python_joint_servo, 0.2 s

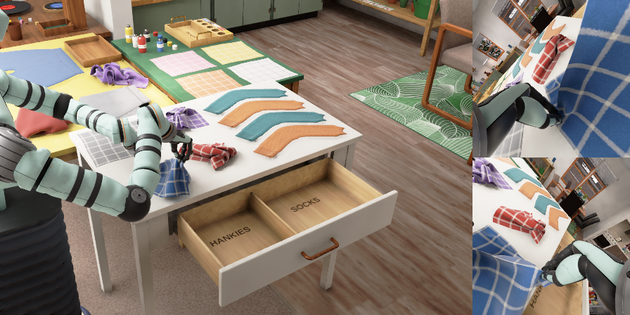R joints 54 33 -40 102 64 -110 88, 558 -110 971, -1 0 -100, 100 3 -1, 0, tips 13 34 104, 18 42 105, 4 41 105. L joints 55 23 -61 95 56 -116 127, 512 42 868, 0 0 -100, -95 -31 0, 0, tips 12 -32 105, 15 -42 105, 5 -38 53. Torso joints 288. Base. Camera -6 -1325 1853, 45 71 -55, 85 -52 2
right.servo_j([0.934, 0.584, -0.690, 1.785, 1.125, -1.913, 1.541])
right.gripper.move(0.000)
right.move_thumb(0.013, 0.034, 0.104)
right.move_index(0.018, 0.042, 0.105)
right.move_middle(0.004, 0.041, 0.105)
left.servo_j([0.959, 0.405, -1.062, 1.658, 0.975, -2.027, 2.209])
left.gripper.move(0.000)
left.move_thumb(0.012, -0.032, 0.105)
left.move_index(0.015, -0.042, 0.105)
left.move_middle(0.005, -0.038, 0.053)
torso.move(0.288)
base.move(0.000, 0.000, 0.000)

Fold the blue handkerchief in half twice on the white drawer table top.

right.servo_j([0.934, 0.585, -0.690, 1.788, 1.125, -1.915, 1.543])
right.move_thumb(0.018, 0.066, 0.086)
right.move_index(0.015, 0.020, 0.093)
right.move_middle(0.004, 0.030, 0.099)
left.servo_j([0.970, 0.436, -1.051, 1.694, 0.996, -2.019, 2.161])
left.move_thumb(0.014, -0.051, 0.098)
left.move_index(0.017, -0.024, 0.097)
left.move_middle(0.005, -0.037, 0.053)
